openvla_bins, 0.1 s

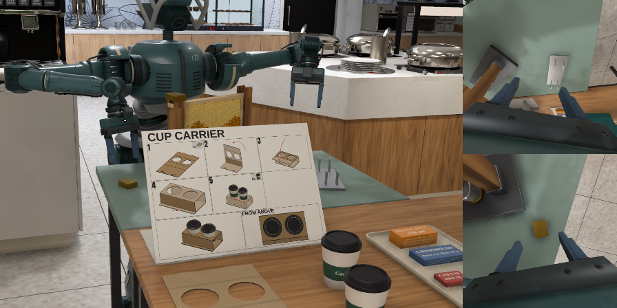R -321 7 1699, 13 98 13, -70 18 -69, 73. L 251 -173 1916, -11 98 -16, 98 8 -17, 80. Base. Camera 572, 3 -96 -27

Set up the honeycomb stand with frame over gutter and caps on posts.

128 129 128 128 128 128 170 128 128 128 128 128 128 185 128 128 128
